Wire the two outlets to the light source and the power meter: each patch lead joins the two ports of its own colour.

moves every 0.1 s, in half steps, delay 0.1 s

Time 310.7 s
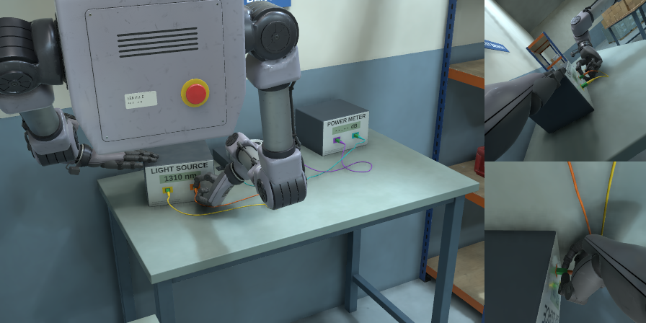C524 R457686625408503538493597475000t516536608i522558609m505544570r489541563l473539556e516640532 L411680627539590517415543469029t556396574i530357597m505347602r480356598l456378585e393616544

R502504494500476500500t500498500 Li498515514r501512511
R500504494500484500500i501505500r500499503
R498504492r500500499
R498506492 Lr501511510
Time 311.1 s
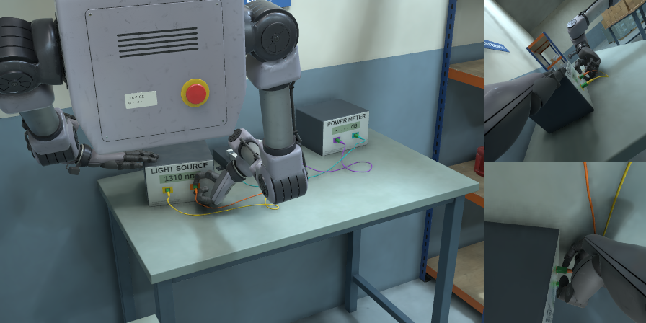C524 R457685624404503527496597475007t516531608i522561609m505544574r489540568l473538559e517639537 L411680627539590517415543469029t556396574i530356597m505347602r480356598l456378585e393616544

Ri500503501
hold
Rt500503500i500500501 Lr501510510
R500508492t500505500i500496500 Li498515513
Ri500496500
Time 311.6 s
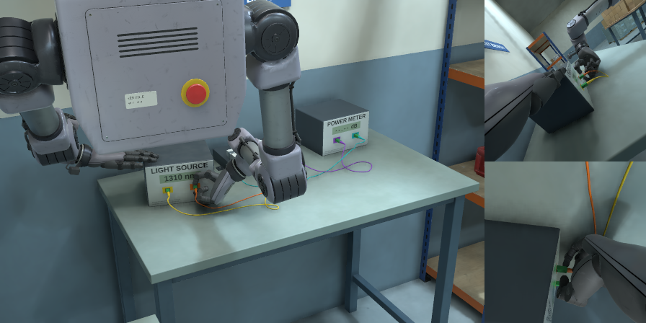C524 R457685624404504526497597475006t516531608i522562609m505544574r489540566l473538559e517639537 L411680627539590517415543469029t556396574i530356597m505347602r480356598l456378585e393616544

Ri500495500 Li498516514r501510510
Rt500502500i500496500 Li498517514
Rt500502500i500500501
Rt500498500i500499500 Li498517515r501510509
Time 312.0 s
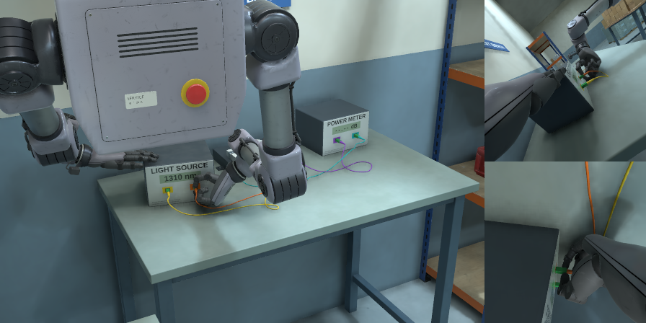C524 R457686624404503526496597475000t516536608i522557610m505544574r489540566l473538559e517639537 L411680627539591517415542469029t556396574i530357596m505347602r480356598l456378585e393616544

Rt501507496i500491495m500500499r500500499l500500499 Li498516514
Rt503517490i499482488m500500497r500500497l500500497 Li498516515
Rt504525484i498476481
Rm500500497r500500497l500500498 Lr501510510
R500504496t503522487i498479484m500500497r500500497l500500498 Li498517516
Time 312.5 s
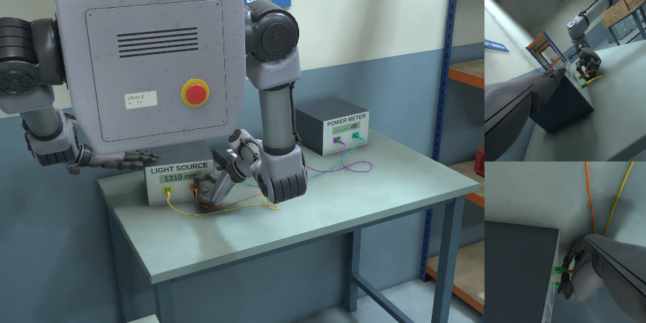C524 R457686624404503526496597475000t516537607i522555609m505544572r489540563l473538557e517639537 L411680627539591517415542469030t556396574i530357596m505346602r480356598l456378585e393616544

Rt504520488i499480485m500500497l500500498
Rt504523486i498478483m500500497r500500497l500500498
Rt505525484i498476480m500500497l500501498 Lr501509509
Rm500500497r500501497l500501498
